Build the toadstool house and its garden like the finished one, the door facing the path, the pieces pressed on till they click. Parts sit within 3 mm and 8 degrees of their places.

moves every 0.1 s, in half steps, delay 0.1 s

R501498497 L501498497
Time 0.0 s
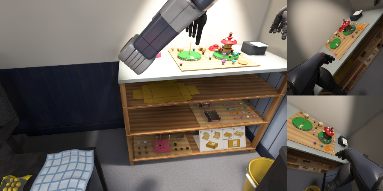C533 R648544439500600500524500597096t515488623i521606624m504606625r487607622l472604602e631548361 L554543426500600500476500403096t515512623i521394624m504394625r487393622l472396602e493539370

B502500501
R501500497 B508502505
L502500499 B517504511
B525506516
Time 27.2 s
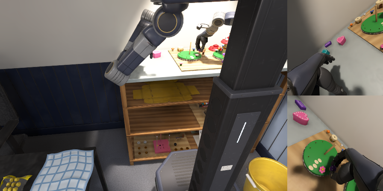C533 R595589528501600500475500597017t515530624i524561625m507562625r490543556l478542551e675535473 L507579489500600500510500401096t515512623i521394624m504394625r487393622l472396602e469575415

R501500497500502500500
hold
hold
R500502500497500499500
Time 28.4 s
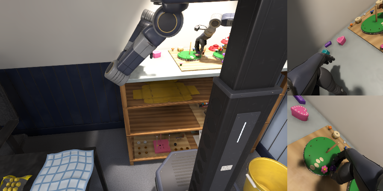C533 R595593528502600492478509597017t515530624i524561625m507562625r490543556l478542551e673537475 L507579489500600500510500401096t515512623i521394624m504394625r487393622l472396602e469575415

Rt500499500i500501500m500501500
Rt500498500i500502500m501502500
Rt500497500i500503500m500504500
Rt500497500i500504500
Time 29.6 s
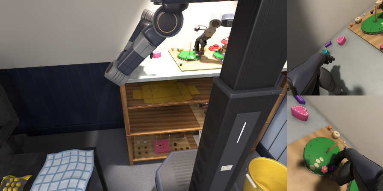C533 R595593528502600493477507597028t515525624i524568625m507568625r490540564l479539556e673537475 L507579489500600500510500401096t515512623i521394624m504394625r487393622l472396602e469575415

R502482496509500503500i500496500e508492495
R502484496507500503500t500504500i500496500m500496500
R501486497506500501500t500503500i500496500m500496500
R502490499t500503500i500496500m500496500
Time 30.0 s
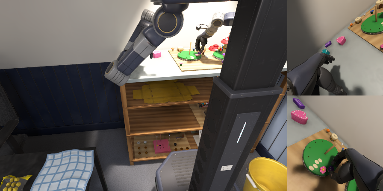C533 R595590528500600499477501597018t515530624i524563625m507563625r490540566l479539559e675536474 L507579489500600500510500401096t515512623i521394624m504394625r487393622l472396602e469575415

R501494497501500502500t500504500i500496500m500496500
R501498497501500502500t500504500i500496500m500496500
R501502497t500504500i500495500m500496500
R501506497t500504500i500495500m500496500
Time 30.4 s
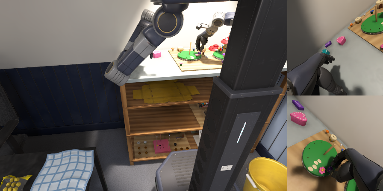C533 R595589528500600500478500597008t515535624i524558625m507558625r490540566l479539559e675536473 L507579489500600500510500401096t515512623i521394624m504394625r487393622l472396602e469575415

R501512497t500504500i500495500m500496500
R502514499t500504500i499495500m500496500
R502514499t500504500m500496501
R499518496t500504500m500497501
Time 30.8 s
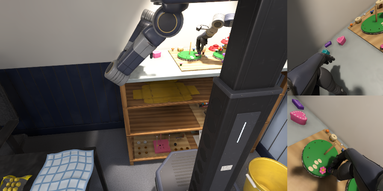C533 R595591528500600501478499597000t515538624i524552626m506553624r490540566l479539559e675537473 L507579489500600500510500401096t515512623i521394624m504394625r487393622l472396602e469575415

R501522494t500503499m500501500
Rt501508497i499497499m500499499r500500499l500500499
Rr500500497l500500498
Rl500500497
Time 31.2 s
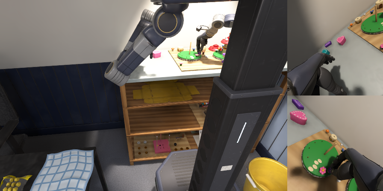C533 R595591528499600502477498597000t515539624i523551625m506553623r490540566l479539559e675538473 L507579488500600500510500401096t515512623i521394624m504394625r487393622l472396602e469575415

R501520494r500500497
R501518494
R501508497500500500500r500501498l500501498
R501496497l500501499
R500490500t501502499i500503500m500503501r500501500l501500500
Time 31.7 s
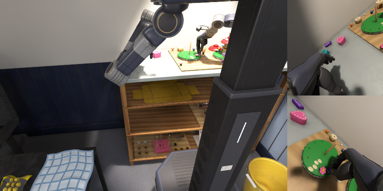C533 R595591529499600502477498597000t515539624i523551625m507553624r490540562l479539556e675538473 L507579489500600500510500401096t515512623i521394624m504394625r487393622l472396602e469575415

R501484504501498502500t500491501i502515502m500512502r500500502l501499502e501486502
R501484521501492502500t500483501i502517501m500517501r500499503l500499504
R504488543500486500500t500484501i500516500m500515501r500499503
R505496566499478498500m500508500l500500502
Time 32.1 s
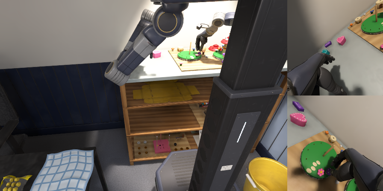C533 R595588531499600502475498597014t515533625i524561627m507562625r490540563l479539557e675536473 L507579489500600500510500401096t515512623i521394624m504394625r487393622l472396602e469575415

R506504587500472500500r500500502
R506508597500470500500e472498523
R507512595500470500500e460500531
R506510589500470500500e453506531
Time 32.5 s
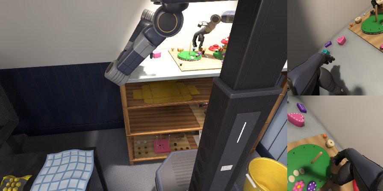C533 R596589549499600500456500590031t515524625i523570626m507570625r490540566l479539559e671534477 L507579489500600500510500401096t515512623i521394624m504394625r487393622l472396602e469575415

R505508578502474499500
R505508554502482499500
R504508531500488500500
R500504512
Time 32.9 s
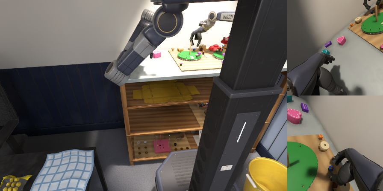C533 R597591567500600500440500580032t515524625i523570626m507570625r490540566l479539559e661536484 L507579489500600500510500401096t515512623i521394624m504394625r487393622l472396602e469575415

hold
R501498497
hold
R502500499
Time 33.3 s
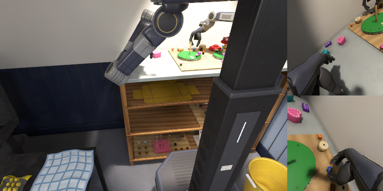C533 R597592568500600499438500579032t515524625i523570626m507570625r490540566l479539559e659537485 L507579489500600500510500401096t515512623i521394624m504394625r487393622l472396602e469575415

R502508499502500499500
R501516497
R502524496
R502528496
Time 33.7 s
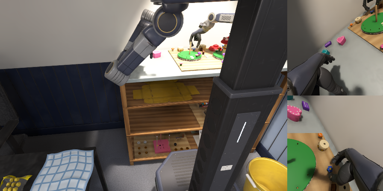C533 R598595568500600500438500579032t515524625i523570626m507570625r490540566l479539559e659538484 L507579489500600500510500401096t515512623i521394624m504394625r487393622l472396602e469575415

R501524497
R501516497
R501508497
hold
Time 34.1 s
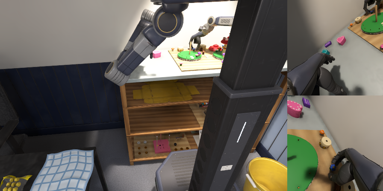C533 R598600568500600500438500579032t515524625i523570626m507570625r490540566l479539559e658541484 L507579489500600500510500401096t515512623i521394624m504394625r487393622l472396602e469575415

hold
Rt500506500i500495500m500496500
Rt500507500i500494500m500495500
Ri500494500m500495500
Rt500506500i500494500m500495500
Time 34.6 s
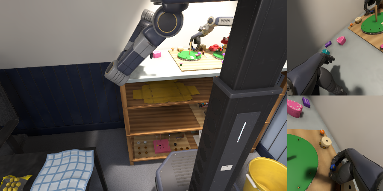C533 R598600568500600500438500579022t515529625i523565626m507566625r490540566l479539559e658541484 L507579489500600500510500401096t515512623i521394624m504394625r487393622l472396602e469575415

Rt500505500i500494500m500495500
Rt500500499i500499500m500495500
Rt500505498i500496498m500499499
Rt501511497i499494498m499497498r500501498l500500499
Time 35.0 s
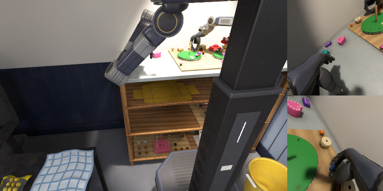C533 R598600568500600500438500579019t515529625i524563626m507562626r490540566l479539559e658541484 L507579489500600500510500401096t515512623i521394624m504394625r487393622l472396602e469575415

Rt501516496i499493498m499496498r500500497l500500497
Rt502513497i499494499l501500497
R501496497i499493498r500500497
R499488496m500495498r500500497l501501498
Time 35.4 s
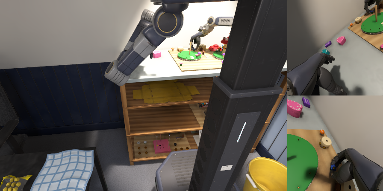C533 R598600568500600500438500579016t515532624i524563626m506563625r491540563l479539557e658541484 L507579489500600500510500401096t515512623i521394624m504394625r487393622l472396602e469575415

R501480490503502501500l500500498e510486501
R503478467503504501500r500500497l500500498e531482489
R501478440500508500500t502512497m500495498l500500498
R502476415500510500500t502513496i498492497r500500497l500501498
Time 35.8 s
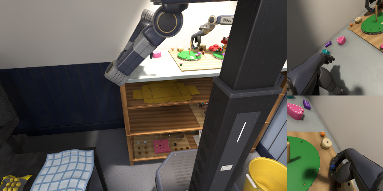C533 R598596563500600501440499580016t515531624i524562626m506563625r491540560l479539554e662539482 L507579489500600500510500401096t515512623i521394624m504394625r487393622l472396602e469575415

R504476400498512501500t502515495i498491497m500494497r499501498l500501498
R503478398498512501500r499501498e551480464
R500480409500512500500l500501499e540482469
R501488432499508498500m500494498r500501499l500501499
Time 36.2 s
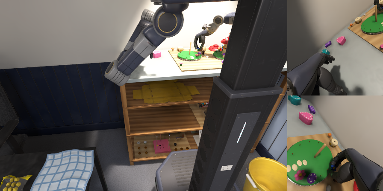C533 R598591542500600502448499585016t515532624i524562626m506563625r490541557l479540552e675535474 L507579489500600500510500401096t515512623i521394624m504394625r487393622l472396602e469575415

R500496460497504499500
R500500481
Rr500501499
hold
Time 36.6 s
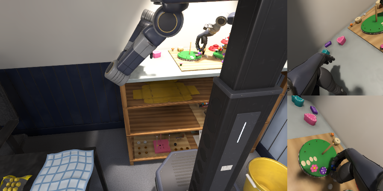C533 R598590535500600501450499587016t515532624i524562626m506563625r490541557l478541551e679535470 L507579489500600500510500401096t515512623i521394624m504394625r487393622l472396602e469575415

hold
R499500498500504500500
R499504498500508500500
R499508498500512500500
R497508499500514500500
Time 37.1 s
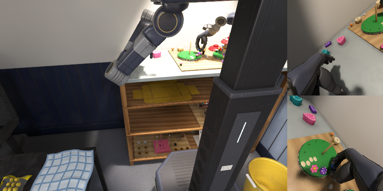C533 R598591535500600500453500588016t515532624i524562626m506563625r490542556l478541551e678535471 L507579489500600500510500401096t515512623i521394624m504394625r487393622l472396602e469575415

R497508499500510500500
R499510498
R502514499500502500500
R501514497t502511497i499493498m500495498r500501500
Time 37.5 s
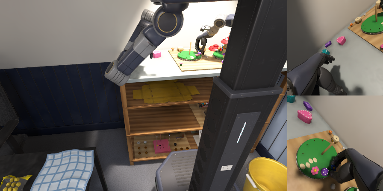C533 R598593535500600500459500591016t515532624i524562626m506563625r490542556l478541551e677537471 L507579489500600500510500401096t515512623i521394624m504394625r487393622l472396602e469575415

Rt501504499i500498499m500498499
R502500499t500499500i500501500m500501500r500499500
Rt500498500i500502500m500502500r500499500
Rt500497500i500503500m500504500
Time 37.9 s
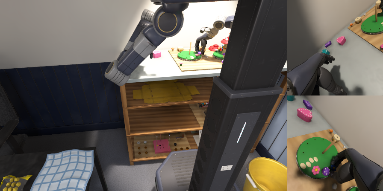C533 R598595535500600500460500592018t515530624i524563626m506563625r490543556l478541551e677538471 L507579489500600500510500401096t515512623i521394624m504394625r487393622l472396602e469575415

Rt500496500i500504500m500504500
Rt500496500i500504500m500504500r500500503l500499501
Rm500502500r500499504l500498505
Rr500499508l500499504
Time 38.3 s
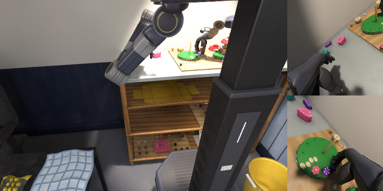C533 R598595535500600500460500592026t515526624i524567626m506568625r490542557l478541551e677538471 L507579489500600500510500401096t515512623i521394624m504394625r487393622l472396602e469575415

Rl500499503
Rl500500502
Rr500500502
R501496497l501500502
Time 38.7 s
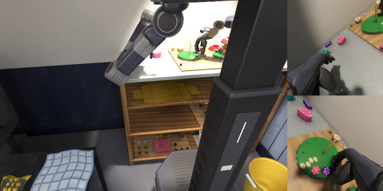C533 R598595535500600500460500592029t515525624i524569626m506569625r490541564l478540556e677538471 L507579489500600500510500401096t515512623i521394624m504394625r487393622l472396602e469575415

R501490497r500500501
R499486498t500505500i500495500m500496500l501499503e501486504
R500484500i500494500m500495500
R499484498t500505500i500494500
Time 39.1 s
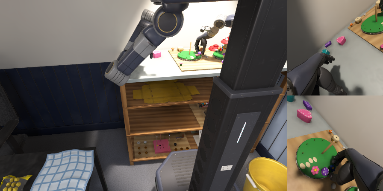C533 R598593535500600500460500592027t515526624i524568626m506568625r490541566l479539558e677537471 L507579489500600500510500401096t515512623i521394624m504394625r487393622l472396602e469575415

R501488497t500505500i500493500m500495500
R502492499t500504500i500494500m500495500
Rt500504500i500493500m500495500
Rt500505500i500493499m500495500
